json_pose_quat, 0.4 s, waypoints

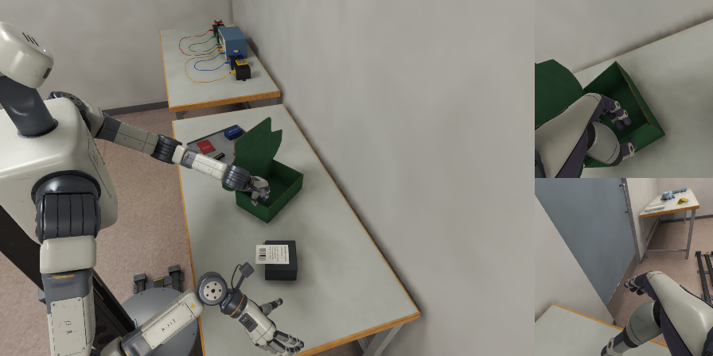R 439 -495 995, 77 -7 -64, -9 -100 0, 96, tips 15 -12 123, 21 106 124, 4 106 125, -13 107 122, -28 104 102. L 590 -12 911, 0 0 -100, -90 -43 0, 26, tips 15 -27 124, 24 -67 125, 6 -67 125, -10 -40 66, -22 -39 59. Base. Camera 248 -750 1807, 33 65 -69, 89 -45 0
{"right": {"position": [0.439, -0.495, 0.995], "rotation": [0.018, 0.905, -0.040, 0.424], "gripper": 0.096, "thumb": [0.015, -0.012, 0.123], "index": [0.021, 0.106, 0.124], "middle": [0.004, 0.106, 0.125], "ring": [-0.013, 0.107, 0.122], "little": [-0.028, 0.104, 0.102]}, "left": {"position": [0.590, -0.012, 0.911], "rotation": [0.000, -0.845, 0.534, 0.001], "gripper": 0.026, "thumb": [0.015, -0.027, 0.124], "index": [0.024, -0.067, 0.125], "middle": [0.006, -0.067, 0.125], "ring": [-0.010, -0.040, 0.066], "little": [-0.022, -0.039, 0.059]}, "base": [0.000, 0.000, 0.000]}

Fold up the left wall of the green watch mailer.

{"left": {"position": [0.590, -0.013, 0.880], "gripper": 0.025, "thumb": [0.015, -0.026, 0.124], "index": [0.023, -0.067, 0.125], "ring": [-0.010, -0.041, 0.066]}}
